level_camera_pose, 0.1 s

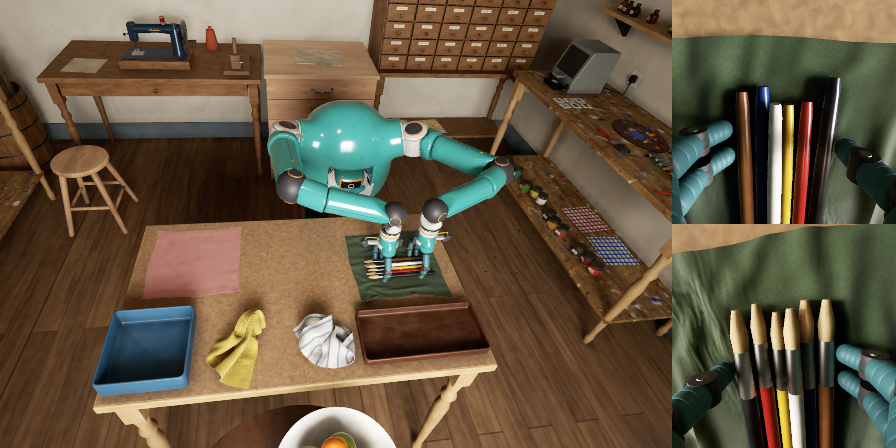R 218 981 839, 0 100 0, -13 -1 99, 81, tips 0 -48 146, 12 49 147, -12 51 147. L 338 979 858, -1 100 0, 14 0 -99, 80, tips 0 50 146, 12 -48 147, -12 -47 146. Base. Camera 1000, 5 69 72, 100 -7 0
R555745460500600500487499599081t500500500i500500500m500500500 L584745465499600500514500401080t500500500i500500500m500500500 B500500500

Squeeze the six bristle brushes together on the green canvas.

R555745460500600500487499599080t500499500i500499500m500499500 L584745465499600500514500401077t500497500i500502500m500501500
